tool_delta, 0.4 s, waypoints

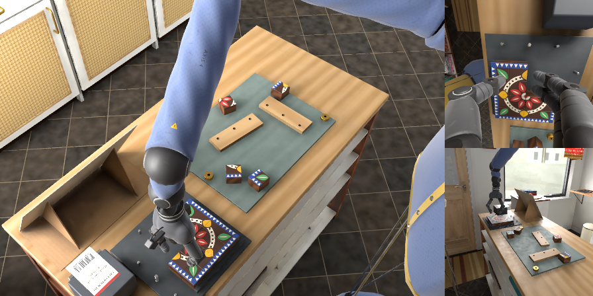R -95 1100 526, 5 100 -5, -75 7 66, 53, tips 0 -38 176, 15 37 178, -15 37 178. Base. Camera 1189, 1 79 61, 100 -1 0

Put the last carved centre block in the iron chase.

R427540493492501533499t500501500i500500500m500500500 B500500500
